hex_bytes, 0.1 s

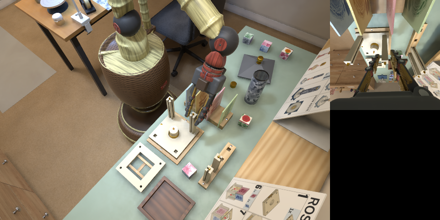R 42 694 386, -31 88 -36, 77 0 -64, 36. Camera 848, -8 86 51, 100 9 0

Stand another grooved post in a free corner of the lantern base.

7BA804783800800800B98
